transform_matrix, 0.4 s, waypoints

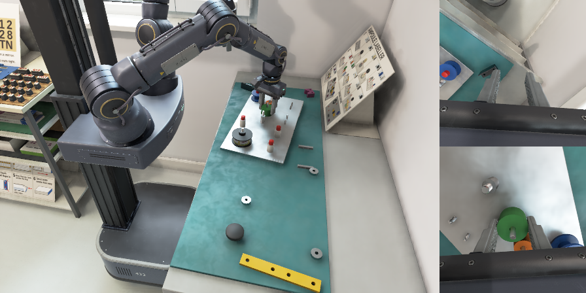R 483 177 45, 0 1 -100, -85 53 1, 43. L 291 401 190, 0 0 -100, -48 87 0, 38. Base. Camera 461 -833 714, -12 74 -66, 99 16 0
right matrix: -0.533 -0.846 -0.004 0.483 -0.846 0.533 0.006 0.177 -0.003 0.007 -1.000 0.045; gripper: 0.043
left matrix: -0.875 -0.485 -0.001 0.291 -0.485 0.875 0.001 0.401 0.001 0.002 -1.000 0.190; gripper: 0.038
base: 0.000 0.000 0.000

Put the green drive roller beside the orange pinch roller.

right matrix: -0.533 -0.846 0.000 0.483 -0.846 0.533 0.010 0.177 -0.008 0.005 -1.000 0.045; gripper: 0.058
left matrix: -0.875 -0.485 -0.001 0.290 -0.485 0.875 0.002 0.401 0.000 0.003 -1.000 0.190
